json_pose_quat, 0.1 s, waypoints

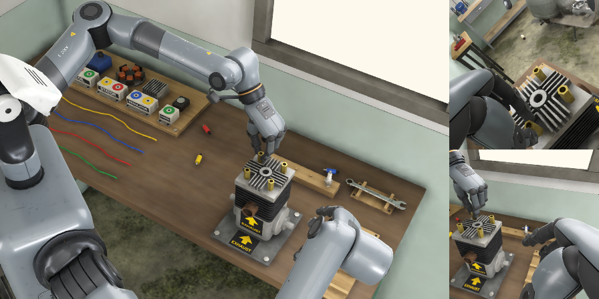R 514 -276 279, -27 49 -83, 88 48 0, 71, tips 16 -13 122, 29 105 124, 6 44 75, -13 40 66. L 581 14 217, 0 0 -100, -27 96 0, 1, tips 18 -33 123, 24 -57 124, 6 -45 63, -14 -43 57. Base. Camera 13 -780 1219, 35 60 -72, 87 -48 2
{"right": {"position": [0.514, -0.276, 0.279], "rotation": [0.254, -0.488, -0.822, -0.149], "gripper": 0.071, "thumb": [0.016, -0.013, 0.122], "index": [0.029, 0.105, 0.124], "middle": [0.006, 0.044, 0.075], "ring": [-0.013, 0.040, 0.066]}, "left": {"position": [0.581, 0.014, 0.217], "rotation": [0.001, -0.139, 0.990, -0.002], "gripper": 0.001, "thumb": [0.018, -0.033, 0.123], "index": [0.024, -0.057, 0.124], "middle": [0.006, -0.045, 0.063], "ring": [-0.014, -0.043, 0.057]}, "base": [0.000, 0.000, 0.000]}

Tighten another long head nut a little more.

{"right": {"position": [0.514, -0.277, 0.279], "rotation": [0.253, -0.487, -0.822, -0.150], "gripper": 0.070, "middle": [0.006, 0.043, 0.074]}, "left": {"position": [0.580, 0.013, 0.217], "rotation": [0.001, -0.140, 0.990, -0.002], "gripper": 0.000, "index": [0.024, -0.058, 0.124], "ring": [-0.013, -0.043, 0.057]}}
